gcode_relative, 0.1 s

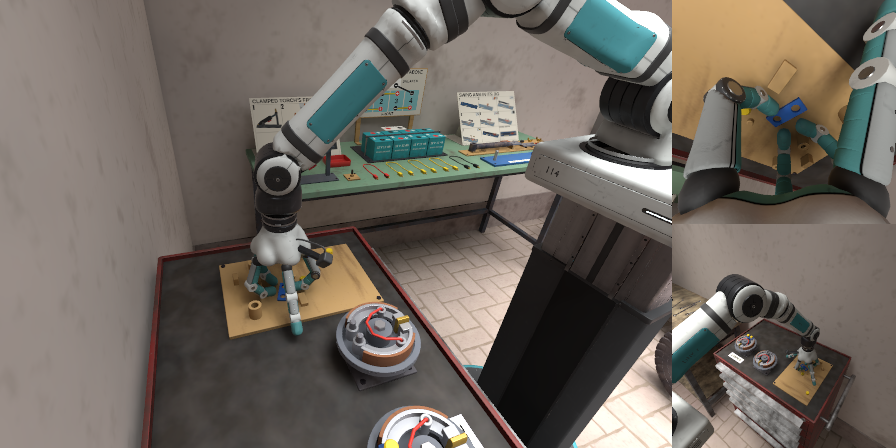R 662 -178 4, 0 0 -100, 91 -41 0, 29, tips 0 -23 133, 112 -36 130, 13 18 133, -13 19 133, -109 -35 133. Base. Camera 811 324 476, -39 -76 -52, -90 43 5

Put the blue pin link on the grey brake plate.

G91 G1 X0.1 Y0.3 Z-1.1 A0.0 B0.0 C0.0 S25.0
M100 (thumb) 0.0 3.3 0.0
M100 (index) -0.9 0.5 0.9
M100 (middle) -1.5 -1.9 0.0
M100 (ring) 1.4 -1.8 0.0
